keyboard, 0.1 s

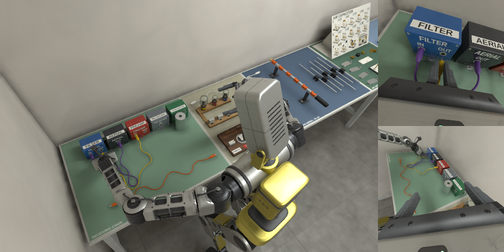R 168 853 814, -88 47 4, -14 -35 92, 110. L -432 1113 673, -38 64 66, 86 0 50, 12. Base. Camera 1156, 1 79 61, 100 -1 0

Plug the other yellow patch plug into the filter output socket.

L> a1 r1 w3 x12
